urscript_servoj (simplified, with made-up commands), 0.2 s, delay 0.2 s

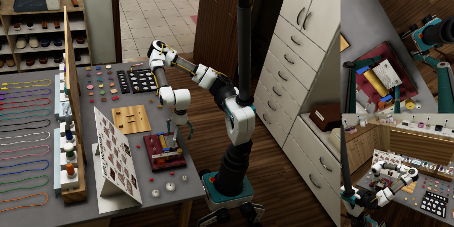R joints 128 35 -100 128 -73 81 151, 370 -49 52, 0 0 -100, -48 88 0, 117, tips 0 -61 200, 56 32 200, -60 35 200. Torso joints 174. Base. Camera 758 982 1228, -23 -71 -67, -96 26 6
servoj([2.2298, 0.6194, -1.7512, 2.2343, -1.2688, 1.4213, 2.6281])
rq_move(84)
set_thumb([0.000, -0.061, 0.200])
set_index([0.056, 0.032, 0.200])
set_middle([-0.060, 0.035, 0.200])
set_torso([0.174])
set_base([0.000, 0.000, 0.0000])

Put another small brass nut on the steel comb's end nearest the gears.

servoj([2.2444, 0.6228, -1.7354, 2.2255, -1.2440, 1.4373, 2.6185])
set_base([0.000, 0.000, -0.0001])
